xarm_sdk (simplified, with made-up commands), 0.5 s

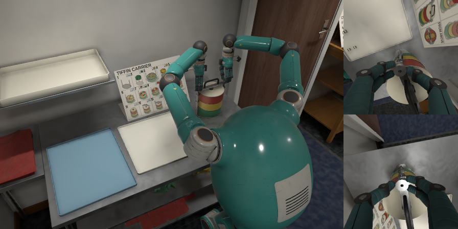R 520 -253 1003, -1 0 -100, -98 20 1, 23, tips 0 -20 145, 12 19 147, -12 20 146. L 533 -75 1003, 0 -1 -100, 88 -47 0, 23, tips 0 21 146, 12 -19 146, -12 -20 146. Base. Camera -462 655 1844, 66 -37 -65, -50 -87 -1
right.set_servo_cartesian([519.5, -252.6, 1003.3, 179.6, -0.1, -101.3])
right.set_gripper_position(156)
right.move_thumb(0.0, -20.3, 144.9)
right.move_index(11.5, 19.5, 146.6)
right.move_middle(-11.5, 20.2, 146.3)
left.set_servo_cartesian([532.7, -75.3, 1003.4, 180.0, 0.5, 62.2])
left.set_gripper_position(155)
left.move_thumb(0.0, 20.5, 145.5)
left.move_index(11.5, -19.1, 146.4)
left.move_middle(-11.5, -20.1, 146.4)
base.move(0.0, 0.0, 0.0)

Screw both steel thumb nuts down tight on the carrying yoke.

right.set_servo_cartesian([519.1, -250.3, 1003.4, 179.8, 0.2, -40.9])
right.set_gripper_position(106)
right.move_thumb(0.0, -15.1, 143.9)
right.move_index(11.5, 14.9, 145.5)
right.move_middle(-11.5, 15.9, 145.4)
left.set_servo_cartesian([532.0, -73.6, 1003.9, 180.3, 0.5, 122.8])
left.set_gripper_position(31)
left.move_thumb(0.0, 13.9, 143.5)
left.move_index(11.5, -14.3, 145.4)
left.move_middle(-11.5, -15.8, 145.4)
